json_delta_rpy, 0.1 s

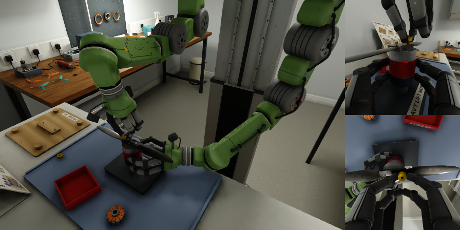R 453 -172 162, -20 1 -98, -4 -100 0, 14, tips 18 -15 147, 18 15 146, -18 5 143, -18 -7 143. L 466 -147 86, 51 -86 0, -86 -51 0, 49, tips 18 32 146, 18 -33 146, -18 -34 146, -18 33 146. Base. Camera 784 212 549, -69 -46 -56, -56 83 0

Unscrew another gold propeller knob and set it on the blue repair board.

{"right": {"position": {"x": 0.1, "y": 1.5, "z": -0.5}, "rotation": {"roll": -0.4, "pitch": -0.2, "yaw": -5.1}, "grip": 0.12}, "left": {"grip": 0.27}}
